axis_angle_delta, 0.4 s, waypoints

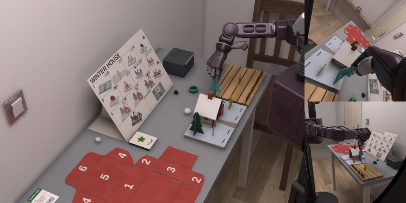R 484 -49 149, -2 9 -100, -33 94 9, 0, tips 13 31 105, 14 44 106, 5 36 59, -8 35 52, -18 33 47. Base. Camera -578 1000 1242, 64 -44 -63, -59 -80 -5

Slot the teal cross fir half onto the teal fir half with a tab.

position: 0.0 0.0 -2.2; thumb: 0.1 0.4 -0.1; index: 0.0 0.0 -0.1; middle: 0.0 0.0 0.0; ring: 0.0 0.0 0.0; little: 0.0 0.0 0.0
base: 0.0 0.0 0.0
